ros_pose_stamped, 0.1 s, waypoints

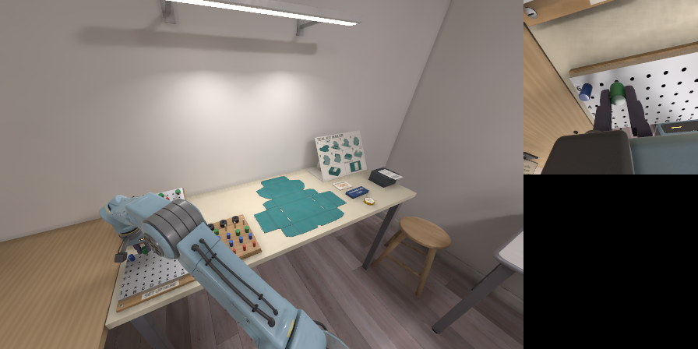R 596 378 39, 0 0 -100, 0 -100 0, 18. Camera 22 147 610, 79 -36 -50, -42 -91 0
pose: {position: {x: 0.5963, y: 0.3785, z: 0.0388}, orientation: {x: 1.000, y: 0.001, z: -0.001, w: 0.000}}
gripper: {position: 0.0182}

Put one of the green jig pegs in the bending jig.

pose: {position: {x: 0.5962, y: 0.3786, z: 0.0297}, orientation: {x: 1.000, y: 0.000, z: 0.000, w: 0.000}}
gripper: {position: 0.0004}
